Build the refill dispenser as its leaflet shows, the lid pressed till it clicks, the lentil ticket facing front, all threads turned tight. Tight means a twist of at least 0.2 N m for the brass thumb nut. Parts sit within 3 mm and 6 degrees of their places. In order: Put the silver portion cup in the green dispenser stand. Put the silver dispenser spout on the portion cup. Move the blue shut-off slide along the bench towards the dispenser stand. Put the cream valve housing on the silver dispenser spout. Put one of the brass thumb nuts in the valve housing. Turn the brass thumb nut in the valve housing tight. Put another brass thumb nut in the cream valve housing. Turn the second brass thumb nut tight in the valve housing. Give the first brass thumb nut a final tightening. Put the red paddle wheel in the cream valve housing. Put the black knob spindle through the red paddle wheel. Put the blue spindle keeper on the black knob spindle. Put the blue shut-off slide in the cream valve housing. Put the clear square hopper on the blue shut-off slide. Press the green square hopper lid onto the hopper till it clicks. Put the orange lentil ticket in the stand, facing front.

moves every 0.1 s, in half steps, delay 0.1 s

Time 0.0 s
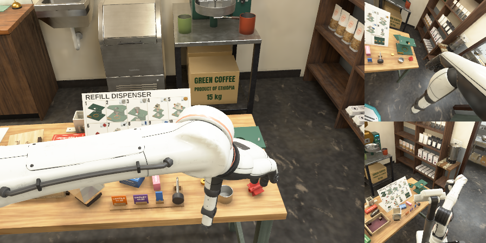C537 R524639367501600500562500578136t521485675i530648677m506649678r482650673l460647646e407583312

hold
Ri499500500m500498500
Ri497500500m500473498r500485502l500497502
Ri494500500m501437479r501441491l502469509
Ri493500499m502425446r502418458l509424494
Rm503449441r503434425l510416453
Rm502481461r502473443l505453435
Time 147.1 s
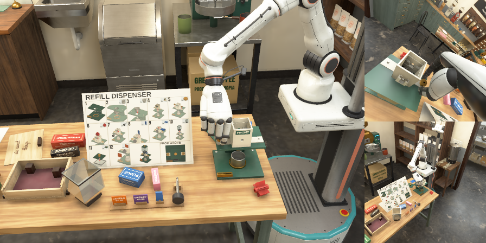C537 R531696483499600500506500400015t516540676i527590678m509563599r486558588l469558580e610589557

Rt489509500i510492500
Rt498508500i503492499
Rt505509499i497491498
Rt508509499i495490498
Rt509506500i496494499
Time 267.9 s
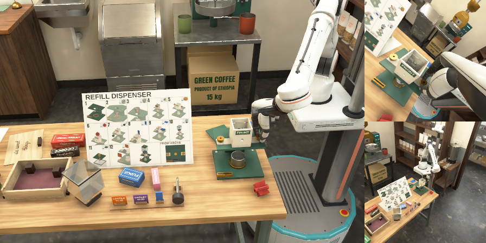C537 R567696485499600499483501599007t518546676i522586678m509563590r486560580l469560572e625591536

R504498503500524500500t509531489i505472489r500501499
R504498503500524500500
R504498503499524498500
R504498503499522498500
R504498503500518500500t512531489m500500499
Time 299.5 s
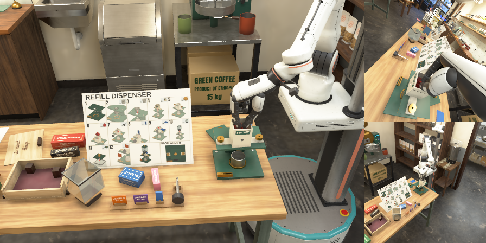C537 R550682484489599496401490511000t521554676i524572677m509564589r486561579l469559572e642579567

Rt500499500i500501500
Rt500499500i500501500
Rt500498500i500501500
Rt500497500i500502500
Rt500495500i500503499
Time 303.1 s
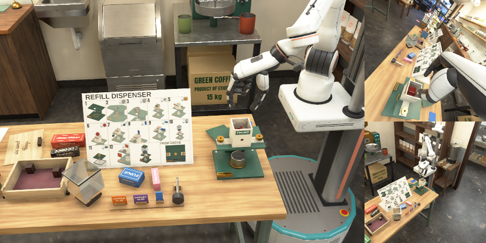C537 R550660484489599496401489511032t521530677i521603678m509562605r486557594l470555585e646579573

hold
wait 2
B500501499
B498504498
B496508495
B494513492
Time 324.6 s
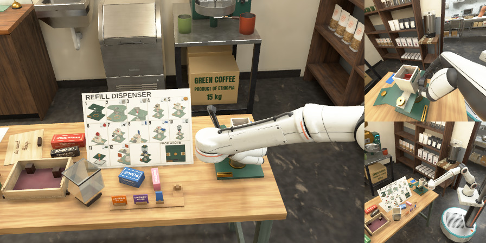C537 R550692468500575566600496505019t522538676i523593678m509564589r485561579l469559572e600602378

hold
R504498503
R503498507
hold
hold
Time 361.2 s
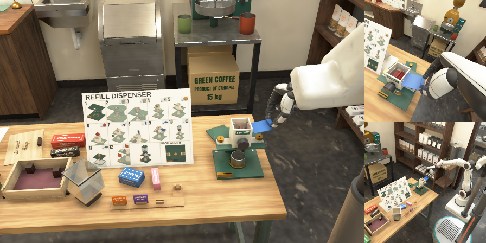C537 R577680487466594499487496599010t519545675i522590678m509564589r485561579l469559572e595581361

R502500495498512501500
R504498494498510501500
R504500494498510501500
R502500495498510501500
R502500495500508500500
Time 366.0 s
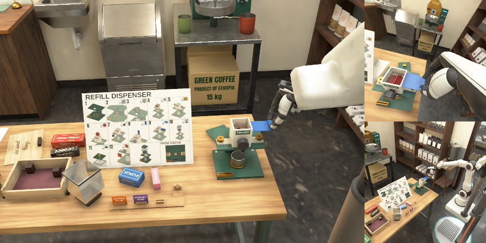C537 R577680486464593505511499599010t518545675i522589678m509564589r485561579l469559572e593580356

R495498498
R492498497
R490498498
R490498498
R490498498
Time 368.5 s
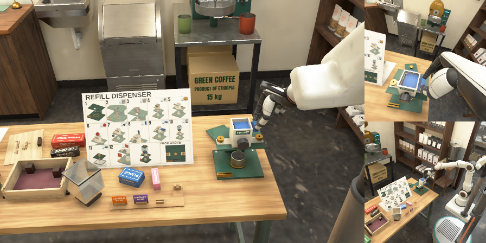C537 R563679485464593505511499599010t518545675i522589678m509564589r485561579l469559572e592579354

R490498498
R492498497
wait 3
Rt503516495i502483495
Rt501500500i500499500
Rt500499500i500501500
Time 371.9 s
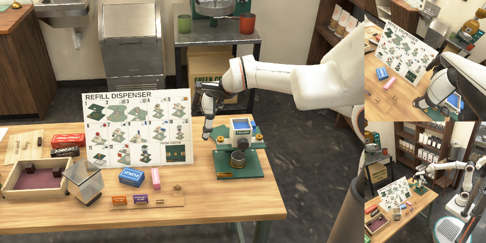C537 R505669470479598493469500595077t522499676i521633678m509561606r486557594l470556584e584580358

R378514466503474496500
R378514466503476496500
R379514468505476496500
R379516468505476496500
R379518468505476496500
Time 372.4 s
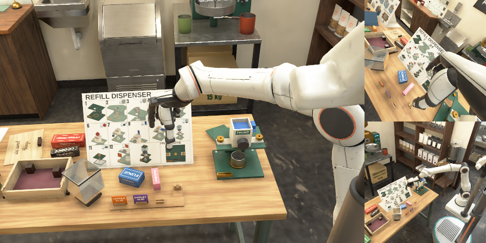C537 R475673462487599492450500587077t522499676i521633678m509561606r486557594l470556584e573584365

R379518468505476497500
R379518468505476497500
R381518467505478497500
R378520466507478497500
R382522469507480497500
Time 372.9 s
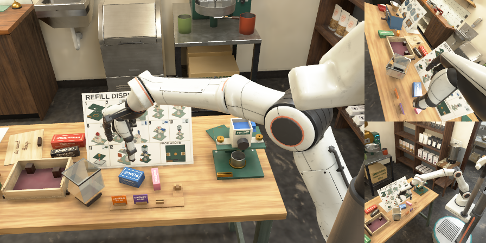C537 R439679452496600495431501572077t522499676i521633678m509561606r486557594l470556584e550596374

R386522469506480499500
R401522473504484500500
R419518478504488500500
R437518483504490500500
R457512489504494503500
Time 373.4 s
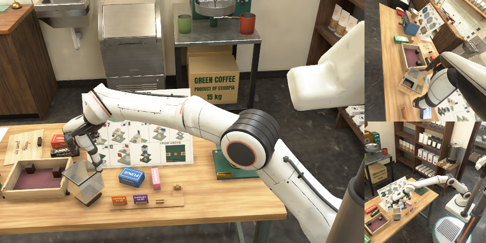C537 R414685445501600499422501562077t522499676i521633678m509561606r486557594l470556584e533611378

R478508495502496504500
R492502497
hold
hold
hold
hold
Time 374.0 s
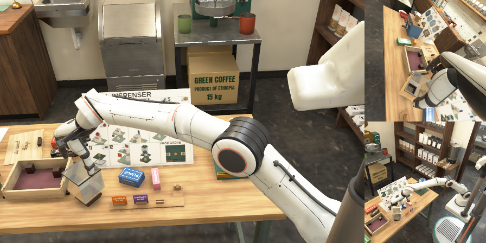C537 R410686444499600500420499561077t522499676i521633678m509561606r486557594l470556584e531614378

hold
hold
hold
R504498500
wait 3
R503512501
R504528503499502498500
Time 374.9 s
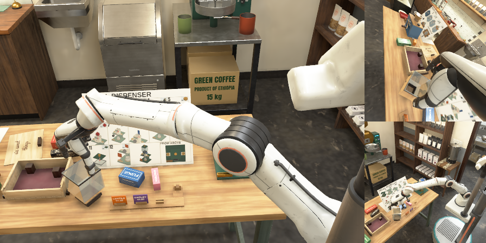C537 R410687445499600500420499561077t522499676i521633678m509561606r486557594l470556584e531614378

R504536503
R503530501
R504528498
R502526499
R502520499
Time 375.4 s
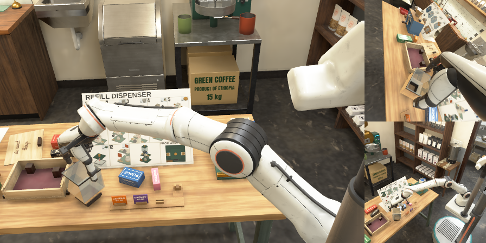C537 R411695446500600499421501561077t522499676i521633678m509561606r486557594l470556584e529616379

R504512498
hold
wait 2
R501498497
hold
hold
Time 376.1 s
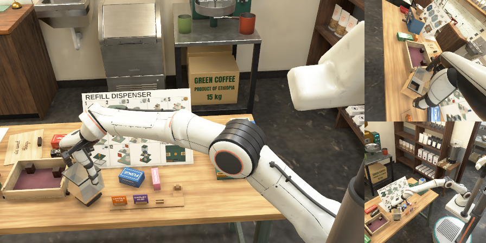C537 R410698446500600499421500561077t522499676i521633678m509561606r486557594l470556584e529617379

Rt500507500i500495500
hold
Rt500507500i500495500
Rt500506500i500495500
Rt500506500i500495500
Rt500505500i500495500
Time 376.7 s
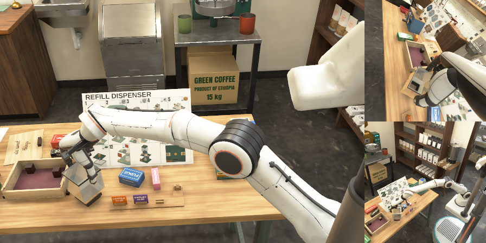C537 R410698446500600499421500561063t522509676i522625678m509561606r486557594l470556584e529617379

Rt500505500i500495500
Rt500501500i499500500
Rt500509500i500491500m500500498r500501498l500500499
Rt500519499i501481499m500499495r500500496l500500496
Rt501526498i502474498r500500496l501501496
Rm500500495r500500496l501501496
Rt501528498i502473498m500500495r500500496l501501497
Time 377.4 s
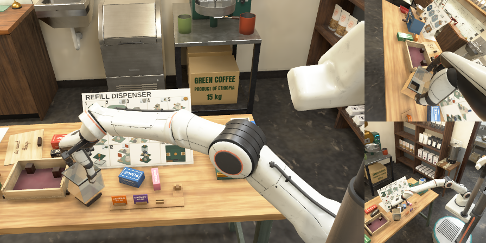C537 R410698446500600499421500561056t522514676i521621678m509561600r486557589l470557580e529617379

Rt501527497m500500496r500501496l501501497
Rm500500496r500501496l500501497
Rm500500496r500501496l500501497
Rm500500496r500501496l500501497
R502484499m500501496r500501496l500501497
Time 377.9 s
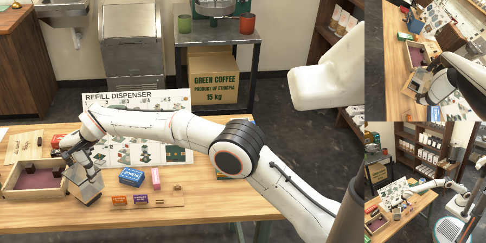C537 R410698445500600499421501561056t522514677i521621678m509561593r486558583l469558575e529617379

R502462499
R512432503m500502498r499502498
R532410507502502499500
R554402512502508499500
R577404517500512500500
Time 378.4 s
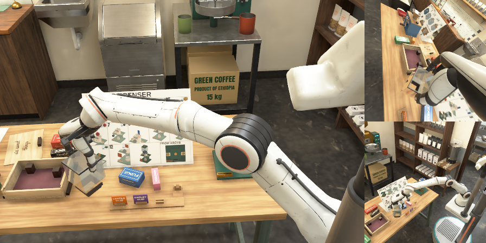C537 R414684447500600500422500562057t521514677i521621678m509563589r486560580l469559573e532612378

R596410521500516500500
R604422524499518498500
R610428528499518498500
R612438527499518498500
R615442528498520496500
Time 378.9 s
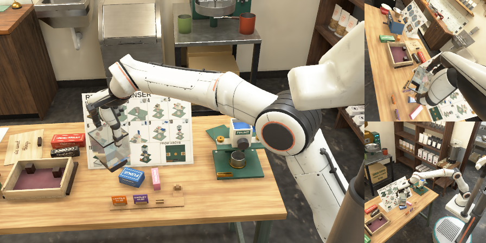C537 R443661455498600500434499575057t521514677i521621678m509563589r486560580l469559573e554593371

R619444528498522496500
R620450530499522498500
R620454530499522498500
R621458532498522496500
R623460531500522496500
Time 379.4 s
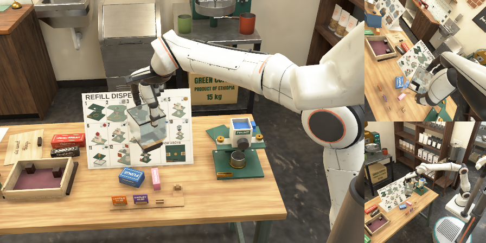C537 R475648463498600500451499587057t521514677i521621678m509563589r486560580l469559573e571584364

R624464530500522496500
R625466532499524498500
R625470532499524498500
R623474531498522496500
R624478530500522496500
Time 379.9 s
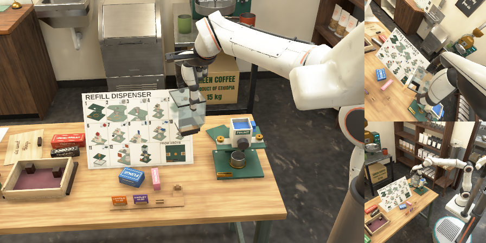C537 R508640472498600500470499595057t521514677i521621678m509563589r486560580l469559573e583580357

R623482531501522497500
R616488530501522497500
R608494527498520496500
R595500524498516496500
R580504520501512497500
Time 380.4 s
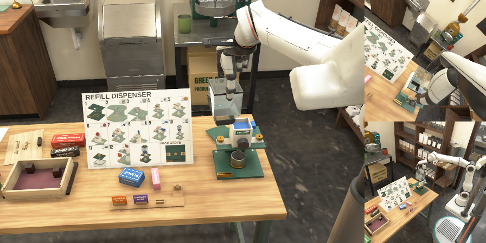C537 R537638480498600500488500599057t521514677i521621678m509563589r486560580l469559573e588579353

R565512516501510497500
R554518512501510497500
R539518508
R521514503
R510508502
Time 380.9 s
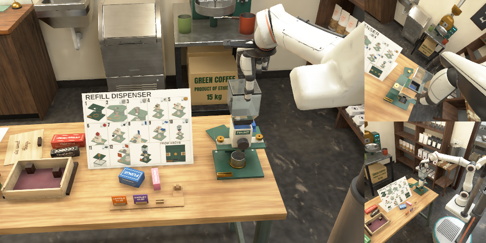C537 R550642484499600500494500600057t521514677i521621678m509563589r486560580l469559573e589579352

hold
hold
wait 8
R503498496
hold
hold
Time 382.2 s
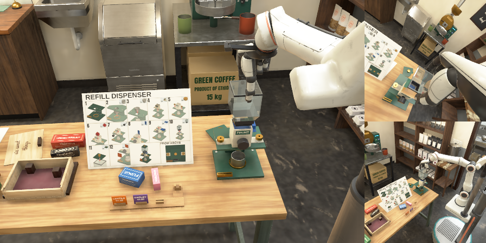C537 R550643484499600500494500600057t521514677i521621678m509563589r486560580l469559573e589579352

hold
R500502500498502501500
R500508500
R500508500
hold
hold
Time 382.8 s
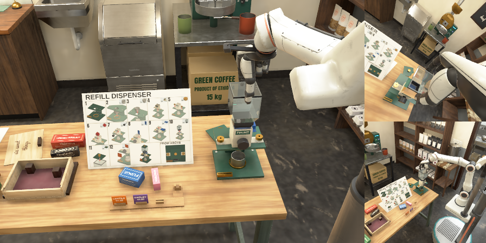C537 R550645484499600499495501600057t521514677i521621678m509563589r486560580l469559573e589579353

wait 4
R504498498
R504502500500498500500
R503506501
R502508499
R501506497
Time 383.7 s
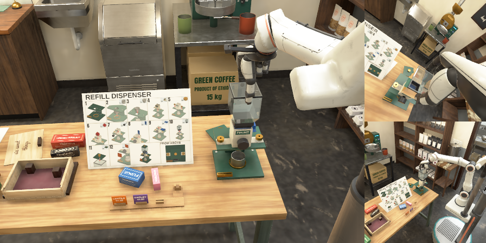C537 R550646485499600499494501600057t521514677i521621678m509563589r486560580l469559573e589579353

R501506497
R501506497
R501506497
R501506497
R502508499
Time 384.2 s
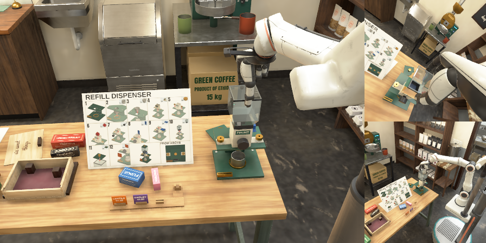C537 R550648485499600499494501600057t521514677i521621678m509563589r486560580l469559573e589579353

hold
R503502496
hold
hold
R502498499
hold
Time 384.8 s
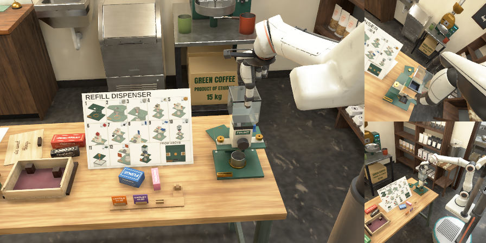C537 R550649485499600499494501600057t521514677i521621678m509563589r486560580l469559573e589579354

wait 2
Rt501523498i502476499m500501500r500501499
Rt500509500i501490500
Rt500499500i500501500m500499500r500499500
Rt500499500m500499500r500499500
Rt500499500i500501500
Rt500498500i500502500
Rt500496500i500504500m500500501r500500501l500500501
Rt500489500i500510500m500499508r500497504l500500504
Ri500507500m500498510r500498508l500499505
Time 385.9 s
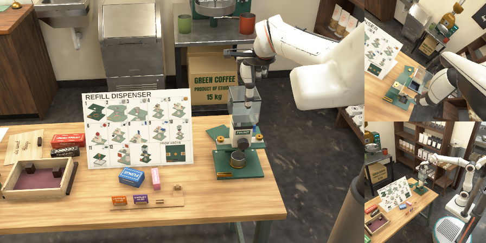C537 R550649485499600499494501600063t521510677i521625678m509563590r486559580l469559573e589579354

Rm500499510l501498505
Rm500500507r500500504l501499503
Rm500501505r500500503l502497505
Rr500500503l501498504
Rr500500503l501499504
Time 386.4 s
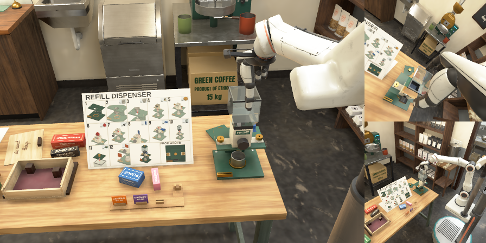C537 R550649485499600499494501600075t521500677i521632678m509562604r486557589l470557580e589579354

Rm500500501r500500503l500500502
Rt500502500i500499500
R503480496t500507500i500493500
R504456498t500512500i500488500r500500501
R512434501t500512500i500488500
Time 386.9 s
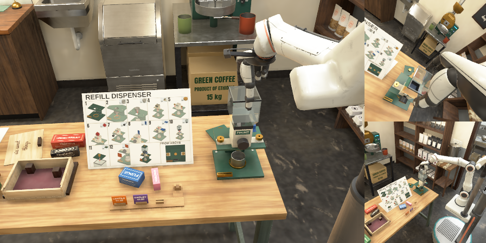C537 R550647484499600499494501600068t521505677i521627678m509562605r486557593l470555584e589579353

R524426504500498500500t500511500i500489500
R550444512500490500500t500510500i500488500
R574476521500482500500t500510500i500488500
R595508528498476501500t500510500i500488500
R610526532500472500500t500509500i500489500
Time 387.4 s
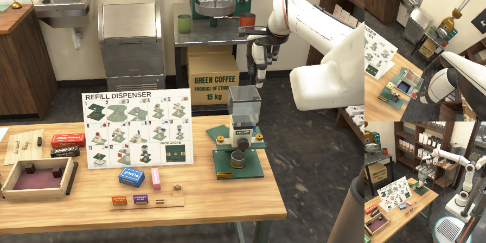C537 R559634487499600500487500599043t521521677i521609678m509562605r486557594l470555584e590579354

R615542532501468502500t500509500i500494500
R611550530501466502500t500501500
R612558531502464499500t501508499i501489498m500500498r500501498l500500498
R607562530502464499500t500503500i500498500m500500501r500501500l501500500
R606568528500464500500t500506499i500495499m500500499r500500499
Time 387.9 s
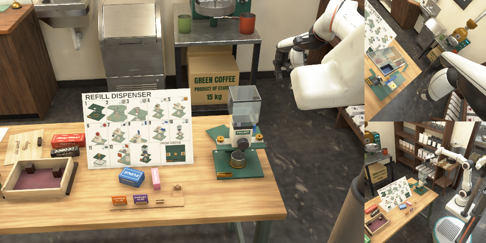C537 R592647498500600499454500589022t522534676i522594677m509562604r486557593l470555583e597583370

R607574530500462500500t499500500i499504500m500500501r500500501l500500501
R602578529500464500500
R599580527500466500500
R596584526500468500500i500502501
R592588526502470499500
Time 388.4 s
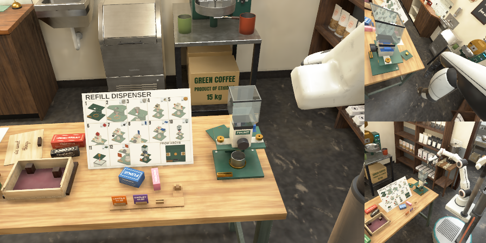C537 R619668506500600499427500568023t521535676i522597677m509562605r486557594l470555584e613597393

R586594524502474499500
R581596522500476500500
R568596519500482500500
R551590514500488500500
R533572509501492497500
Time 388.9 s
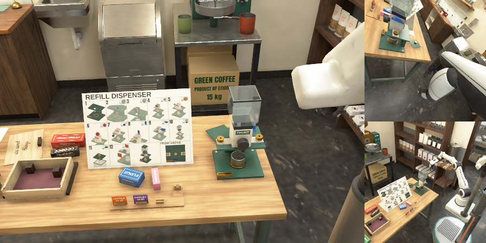C537 R640691512499600499414499551024t521535676i522599678m509562605r486557594l470555584e625617408

R520554504
R507530501
R502510499502500499500
hold
hold
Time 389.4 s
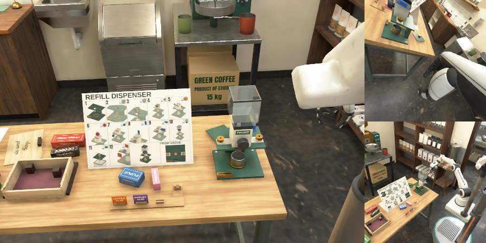C537 R645704514499600500412500548024t521535676i522599678m509562605r486557594l470555584e629626412

hold
hold
R496498497
R495498498
R495498498
hold
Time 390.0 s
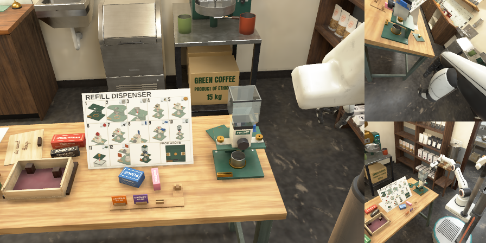C537 R645704514500600500412500548024t521535676i522599678m509562605r486557594l470555584e629625412

hold
hold
B500498503
B501493511
B503487521
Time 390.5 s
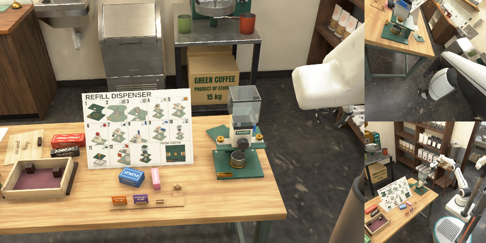C537 R643704515500600500412500547024t521535676i522599678m509562605r486557594l470555584e629625413

B504480531
B505474540
B507469550
B508465556
B509460564
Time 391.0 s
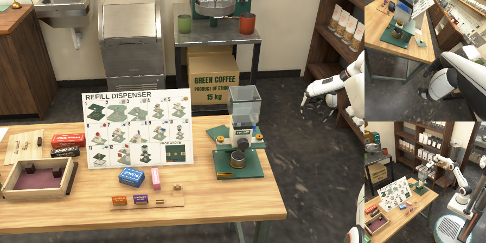C537 R626704525500600500405500532024t521535676i522599678m509562605r486557594l470555584e629625422

B510457569
B512454574
B512452578
B512451580
B512450580
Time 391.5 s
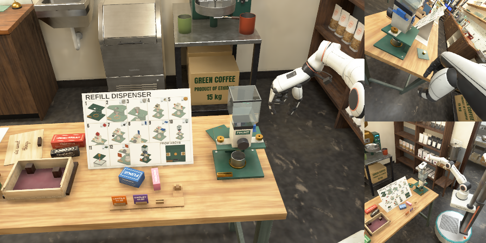C537 R597705535500600500400500507024t521535676i522599678m509562605r486557594l470555584e626625434

B513450579
B513451579
B512454576
B510458569
B509461564
